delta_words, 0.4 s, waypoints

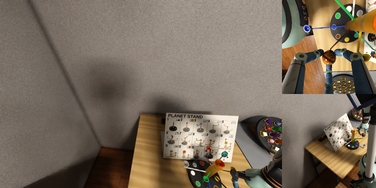R 409 566 80, -7 99 -8, 72 11 68, 33, tips 0 -24 146, 22 12 146, -22 13 146. Base. Camera 733, 0 61 79, 100 0 0

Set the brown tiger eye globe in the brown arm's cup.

R right 0 open 12t500493500i506504500m494503500 B500500500
